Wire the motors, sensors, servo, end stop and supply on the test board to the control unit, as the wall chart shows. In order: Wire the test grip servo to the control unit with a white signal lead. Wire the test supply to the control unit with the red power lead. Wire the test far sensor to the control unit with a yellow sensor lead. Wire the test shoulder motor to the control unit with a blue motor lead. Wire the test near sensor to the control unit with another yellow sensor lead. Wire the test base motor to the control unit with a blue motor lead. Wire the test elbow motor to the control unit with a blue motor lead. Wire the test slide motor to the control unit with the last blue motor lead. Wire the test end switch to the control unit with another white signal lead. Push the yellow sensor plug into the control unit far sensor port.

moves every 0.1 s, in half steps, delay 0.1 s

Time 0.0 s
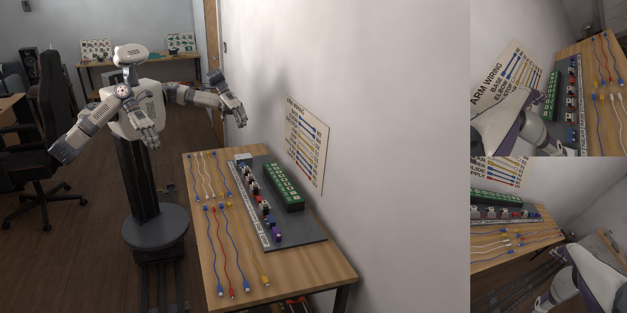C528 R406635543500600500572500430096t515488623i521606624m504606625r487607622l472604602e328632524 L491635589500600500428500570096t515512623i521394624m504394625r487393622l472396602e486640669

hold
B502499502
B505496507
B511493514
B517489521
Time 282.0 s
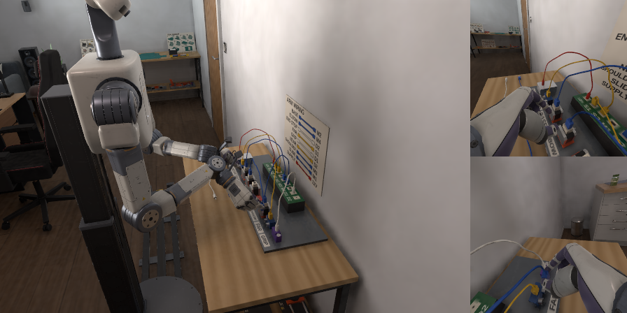C528 R517676484569571515522500402004t513533624i515560626m507545563r490543556l478542551e422648442 L496676561563576515513508401012t516472624i516434625m506457574r490460565l478461559e398646569

L471492514517522526500
L471494514517522526500
L469494513517522526500
L469494513517522526500
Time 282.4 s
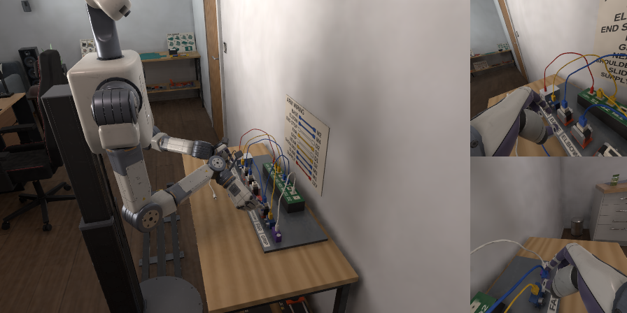C528 R518676484569571515522500402004t514533624i515560626m507545563r490543556l478542551e422648442 L489675564550585515495520402012t516472624i516434625m506456574r490460566l478461559e395644576

L469494511517522526500
L471494514517522526500
L471494512516522528500e498484539
L471494512517522526500
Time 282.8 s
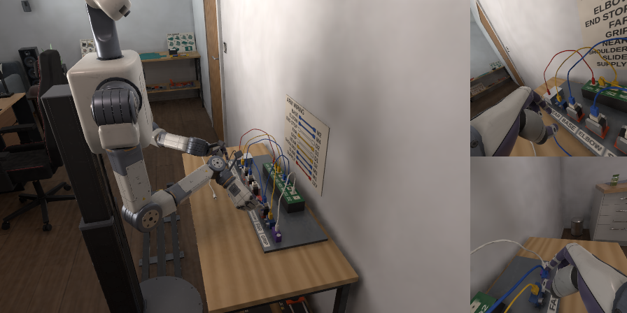C528 R517676484569571515522500402004t514533624i515560626m507545563r490543556l478542551e422648442 L482674566537591519476529407012t516472624i516434625m506456574r490460566l478461559e392642583

L471492512517520526500
L469494511517522526500
L471494512517522526500
L474496511516520524500
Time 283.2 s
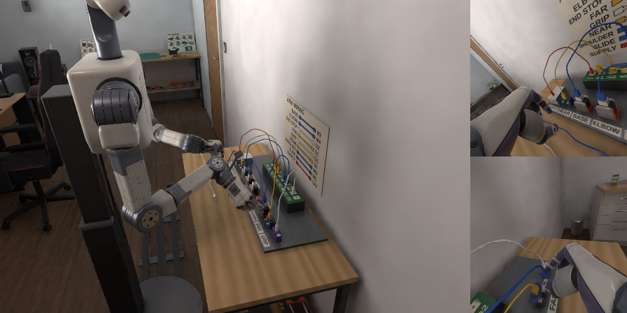C528 R517676484569571515522500402004t514533624i515560626m507545563r490543556l478542551e422648442 L476672569523594525457533416012t516472624i516434625m506456574r490460566l478461559e392639590

L476496509512516521500
L481496507510512516500
L488498505507508511500
hold
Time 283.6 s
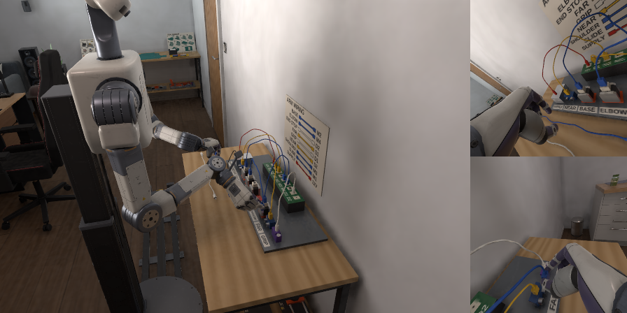C528 R517676484569571515522500402004t514533624i515560626m507545563r490543556l478542551e422648442 L471672571514594531444533424012t516472624i516434625m506456574r490460566l478461559e390636595

hold
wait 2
B500506500
B499517500
B499530500
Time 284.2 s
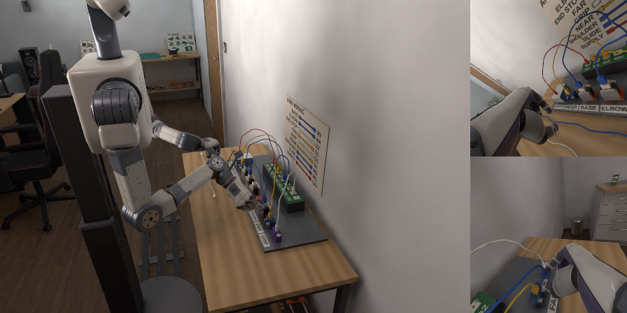C528 R517676485569571516522500402004t514533624i515560626m507545563r490543556l478542551e422648442 L470671571513594532443533425012t516472624i516434625m506456574r490460566l478461559e390636596

B500541500
B500550500
B500556500
B500561500
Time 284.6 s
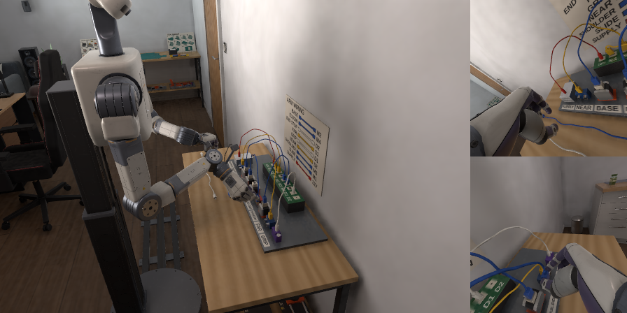C528 R513676501569571516522500402004t514533624i515560626m507545563r490543556l478542551e418648459 L466671588513594532443533425012t516472624i516434625m506456574r490460566l478461559e386636613

Rt504513496 B500564500
B500563501
B499562501
B499558500
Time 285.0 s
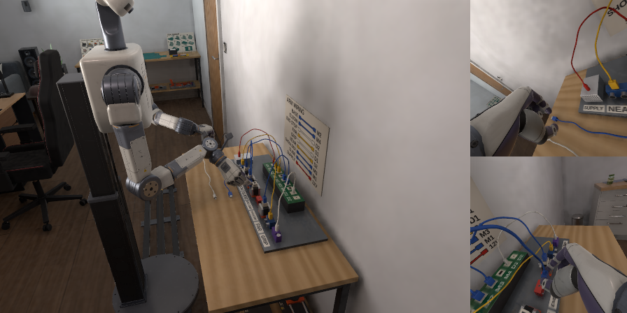C528 R508676528569571515522500402004t515533624i515560626m507545563r490543556l478542551e412648486 L460671615513594532443533425012t516472624i516434625m506456574r490460566l478461559e380636639

B500550500
B500541500
Rt500513496 B500530500
B500519500
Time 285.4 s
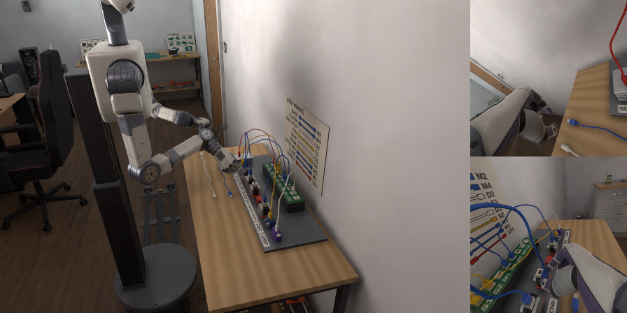C528 R502676551569571515522499402004t516533624i515560626m507545563r490543556l478542551e407648508 L455672638513594532443533425012t516472624i516434625m506456574r490460566l478461559e375636662

hold
hold
hold
hold
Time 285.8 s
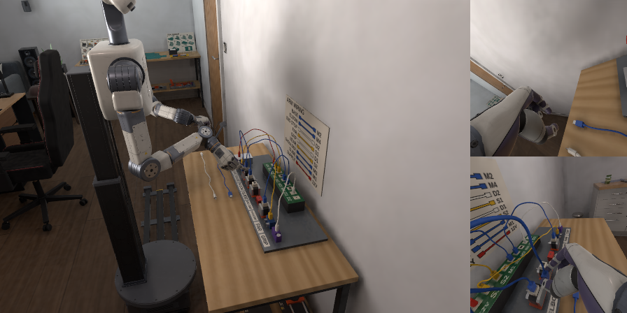C528 R501676555569571515522500402004t515533624i515560626m507545563r490543556l478542551e406648513 L454672642513594532443533425012t516472624i516434625m506456574r490460566l478461559e374636666

hold
hold
hold
hold
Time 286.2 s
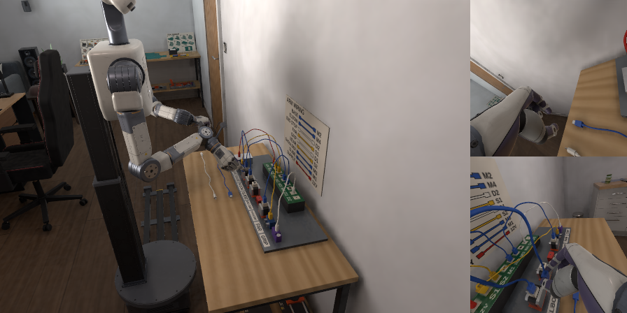C528 R501676555569571516522500402004t515533624i515560626m507545563r490543556l478542551e406648512 L454672642513594532443533425012t516472624i516434625m506456574r490460566l478461559e374636666

hold
hold
hold
hold
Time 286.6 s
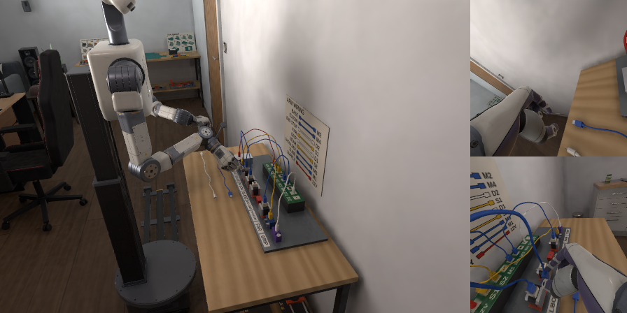C528 R501676555569571516522500402004t515533624i515560626m507545563r490543556l478542551e406648512 L454671642513594532443533425012t516472624i516434625m506456574r490460566l478461559e374636666

R502486488e510500480
R503468471e521498460
R505444449e517496447
R508426433e509494444
